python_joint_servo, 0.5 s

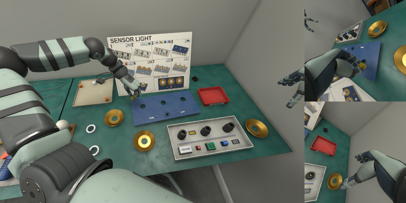R joints 165 -14 -34 108 -38 -23 4, 503 -272 259, 0 0 -100, 100 0 0, 81, tips 13 -10 103, 18 89 104, 3 90 105, -11 90 102. L joints 137 58 40 106 45 -46 -126, 424 250 90, 0 0 -100, 5 100 0, 6, tips 14 -28 104, 21 -47 105, 5 -47 105, -8 -36 47. Torso joints 624. Base. Head 22 54. Camera 121 29 547, 54 22 -81, 37 -93 0
right.servo_j([2.877, -0.245, -0.598, 1.891, -0.661, -0.396, 0.063])
right.gripper.move(0.081)
right.move_thumb(0.013, -0.010, 0.103)
right.move_index(0.018, 0.089, 0.104)
right.move_middle(0.003, 0.090, 0.105)
right.move_ring(-0.011, 0.090, 0.102)
left.servo_j([2.395, 1.019, 0.696, 1.851, 0.790, -0.805, -2.195])
left.gripper.move(0.006)
left.move_thumb(0.014, -0.028, 0.104)
left.move_index(0.021, -0.047, 0.105)
left.move_middle(0.005, -0.047, 0.105)
left.move_ring(-0.008, -0.036, 0.047)
torso.move(0.624)
base.move(0.000, 0.000, 0.000)
head.move(0.384, 0.944)

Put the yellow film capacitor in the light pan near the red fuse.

right.servo_j([2.880, -0.244, -0.598, 1.887, -0.663, -0.401, 0.065])
left.servo_j([2.217, 0.717, 0.872, 1.893, 0.611, -0.813, -2.126])
left.gripper.move(0.000)
left.move_thumb(0.016, -0.052, 0.093)
left.move_index(0.017, -0.034, 0.100)
left.move_middle(0.004, -0.037, 0.100)
left.move_ring(-0.008, -0.035, 0.048)
torso.move(0.622)
